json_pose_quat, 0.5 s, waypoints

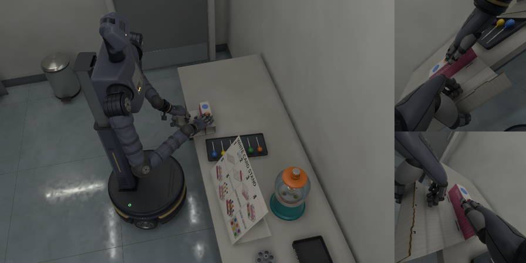R 399 11 782, 11 19 -97, 42 88 22, 32, tips 55 104 74, 27 146 94, 4 156 98, -18 147 96, -40 122 85. L 290 83 774, 7 1 -100, -97 -23 -7, 47, tips 15 -12 124, 21 -75 124, 4 -74 124, -13 -73 122, -27 -75 110. Base. Camera 539 -1342 2453, -7 63 -78, 100 4 -6
{"right": {"position": [0.399, 0.011, 0.782], "rotation": [0.034, 0.223, 0.968, 0.107], "gripper": 0.032, "thumb": [0.055, 0.104, 0.074], "index": [0.027, 0.146, 0.094], "middle": [0.004, 0.156, 0.098], "ring": [-0.018, 0.147, 0.096], "little": [-0.040, 0.122, 0.085]}, "left": {"position": [0.290, 0.083, 0.774], "rotation": [0.027, -0.785, 0.618, -0.023], "gripper": 0.047, "thumb": [0.015, -0.012, 0.124], "index": [0.021, -0.075, 0.124], "middle": [0.004, -0.074, 0.124], "ring": [-0.013, -0.073, 0.122], "little": [-0.027, -0.075, 0.110]}, "base": [0.000, 0.000, 0.000]}

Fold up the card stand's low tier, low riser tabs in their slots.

{"right": {"position": [0.392, 0.009, 0.761], "rotation": [0.011, 0.213, 0.976, 0.051], "gripper": 0.017, "index": [0.025, 0.141, 0.100], "middle": [0.013, 0.126, 0.123], "ring": [-0.017, 0.141, 0.100], "little": [-0.040, 0.123, 0.085]}, "left": {"position": [0.303, 0.088, 0.776], "rotation": [-0.118, -0.774, 0.614, 0.098], "gripper": 0.029, "thumb": [0.015, -0.022, 0.123], "index": [0.021, -0.073, 0.125], "middle": [0.004, -0.076, 0.125], "ring": [-0.013, -0.072, 0.122], "little": [-0.027, -0.074, 0.110]}, "base": [0.000, 0.000, -0.001]}
